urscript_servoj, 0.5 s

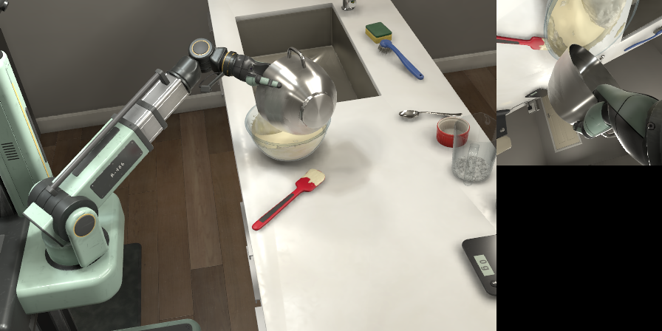R joints -40 110 47 84 -73 -75 -59, 616 175 297, 49 -85 21, 77 30 -57, 1, tips 15 44 123, 20 57 125, 4 63 125, -13 68 119. Torso joints 543. Camera 452 -1147 1150, 4 77 -64, 99 -12 -9
servoj([-0.6904, 1.9130, 0.047, 0.084, -1.2763, -1.3036, -1.0361])
rq_move(252)
set_thumb([0.015, 0.044, 0.123])
set_index([0.020, 0.057, 0.125])
set_middle([0.004, 0.063, 0.125])
set_ring([-0.013, 0.068, 0.119])
set_torso([0.543])

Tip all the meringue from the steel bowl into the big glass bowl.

servoj([-0.7047, 1.8896, 0.047, 0.083, -1.3443, -1.3000, -1.0129])
rq_move(255)
set_thumb([0.023, 0.072, 0.107])
set_index([0.020, 0.049, 0.121])
set_middle([0.004, 0.051, 0.119])
set_ring([-0.013, 0.061, 0.116])
